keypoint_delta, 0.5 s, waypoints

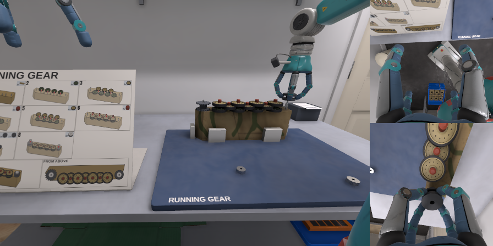R 361 100 525, -1 100 0, 52 0 85, 31, tips 0 -20 123, 23 0 123, 0 24 123, -22 0 123. L -193 -34 190, 0 100 0, 73 0 68, 126, tips 0 73 123, 73 0 123, 0 -73 123, -73 0 123. Base. Head -43 21. Camera 1078, 0 36 93, 100 0 0

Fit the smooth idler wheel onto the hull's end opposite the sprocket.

R500507500506500512492500488t500511495i486500494m498485493r512501495 L500500500 B500500500
